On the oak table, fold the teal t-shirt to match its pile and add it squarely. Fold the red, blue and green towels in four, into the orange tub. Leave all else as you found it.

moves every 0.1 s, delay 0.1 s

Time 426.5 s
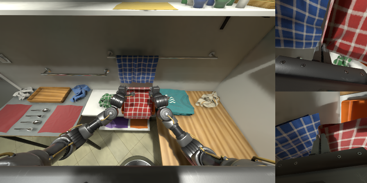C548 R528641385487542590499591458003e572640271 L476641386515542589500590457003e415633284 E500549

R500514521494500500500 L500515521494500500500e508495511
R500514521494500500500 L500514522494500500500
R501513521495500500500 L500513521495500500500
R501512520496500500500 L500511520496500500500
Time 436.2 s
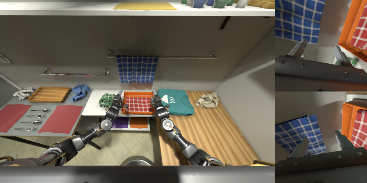C548 R531652381481511598500599489081e578643259 L467652382523511597500599489081e406637271 E500549

R501490507518500500500 L497490507518499500500
R501491507517500500504 L497490507518500499504
R501491507517500500500 L497491507517500500500
R501491507517500500500 L497492507516500500500
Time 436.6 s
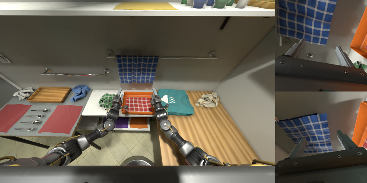C548 R532649384481487597500599513089e575643261 L466648384522487597500599514089e411638272 E500549

R500493505514500500500 L498494506513500500500
R500495504510500500500 L499496504510500500500
L499497502
hold
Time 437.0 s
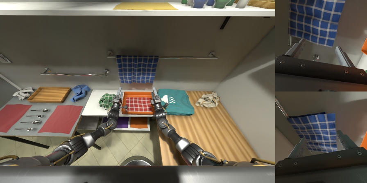C548 R532646386481470593500595531089e571642266 L465646386522470593500595530089e418638275 E500549

hold
hold
hold
B504500500
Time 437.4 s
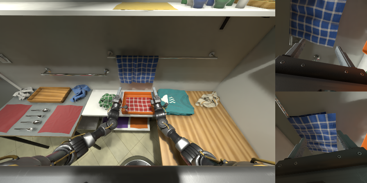C548 R532646386481470593500595531089e571642266 L465646387522470593500595531089e418638275 E500549

B516500500
B530500500
L500503505 B536500500
B531500500
